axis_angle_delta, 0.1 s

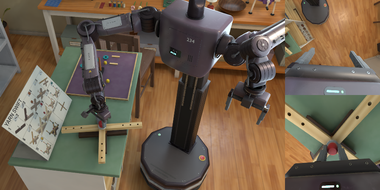R 452 -259 910, 0 0 -100, -13 -99 0, 30. L 330 360 1291, 0 0 -100, 0 100 0, 110. Base. Camera 1098 418 2084, -58 -38 -72, -56 83 1

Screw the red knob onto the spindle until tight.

right position: -0.1 0.1 -0.5; rotation: 0.00 0.00 -1.00 27.0; gripper: 0.0
left position: 0.0 0.0 0.0; rotation: 0.85 0.48 0.20 0.1
base: 0.0 0.0 0.0
